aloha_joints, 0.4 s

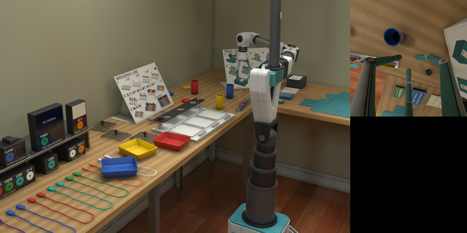R joints 93 86 -81 67 -94 98 -99, 442 -674 967, 0 0 -100, -18 -98 0, 46, tips 0 -29 200, 25 14 200, -25 15 200. Torso joints 322. Base. Camera -685 2014 1794, 49 -80 -35, -85 -53 0
[1.631, 1.504, -1.419, 1.174, -1.636, 1.707, -1.729, 0.26, 0.000, -0.029, 0.200, 0.025, 0.014, 0.200, -0.025, 0.015, 0.200, 0.322, 0.000, 0.000, 0.000]

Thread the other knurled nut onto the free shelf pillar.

[1.556, 1.529, -1.419, 0.848, -1.627, 1.619, -1.898, 0.26, 0.000, -0.029, 0.200, 0.024, 0.014, 0.200, -0.025, 0.015, 0.200, 0.322, 0.000, 0.000, 0.000]
